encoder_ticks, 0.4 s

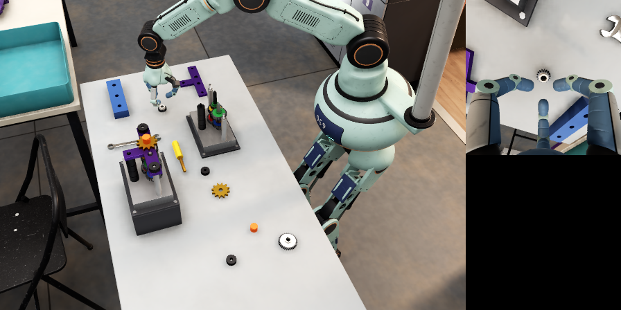R joints 34 52 69 5 53 -26, 505 -353 50, 0 0 -100, 98 -19 0, 34, tips 0 -25 133, 22 13 133, -21 12 132. Torso joints 275. Base. Camera 899 843 1147, -33 -58 -75, -87 49 1
2431,2643,2829,2107,2646,1757,34,0,-25,133,22,13,133,-21,12,132,275,0,0,2048

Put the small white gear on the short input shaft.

2427,2686,2824,2110,2608,1756,35,0,-25,133,22,12,132,-22,12,132,275,0,0,2048
